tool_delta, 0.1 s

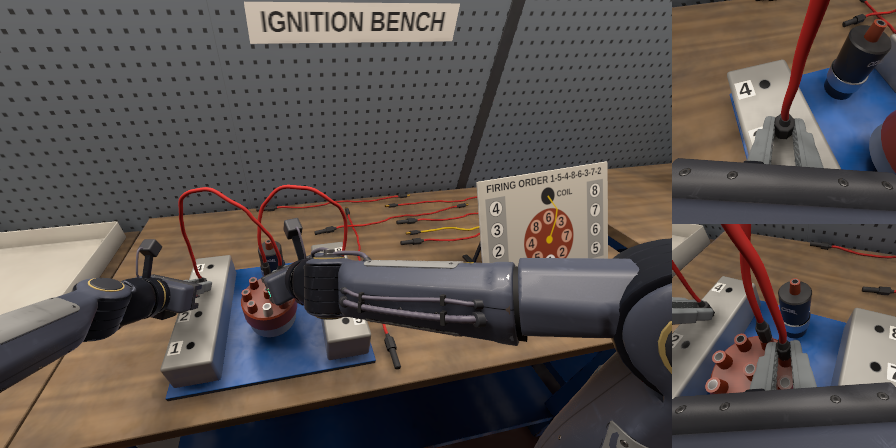R -109 420 393, -45 60 66, 82 -1 57, 14. L -302 478 411, 19 64 74, 97 0 -24, 19. Base. Camera 1433, 0 60 80, 100 0 0

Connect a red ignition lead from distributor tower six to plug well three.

R500500500500500500515 L499499499500500500515 B500500500
